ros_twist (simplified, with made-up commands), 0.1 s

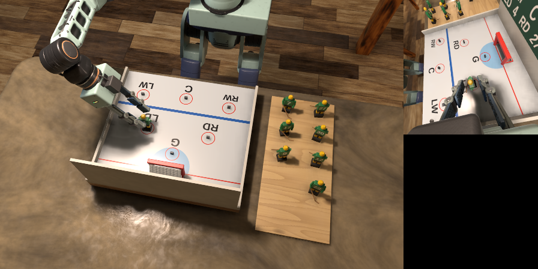R 521 -149 113, -3 52 -86, 100 4 -1, 40. Camera 970 152 992, -43 -12 -90, -21 98 -3

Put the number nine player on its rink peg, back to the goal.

twist: {linear: {x: 0.010, y: 0.168, z: 0.085}, angular: {x: 0.06, y: 0.01, z: 0.18}}
gripper: {position: 0.040}
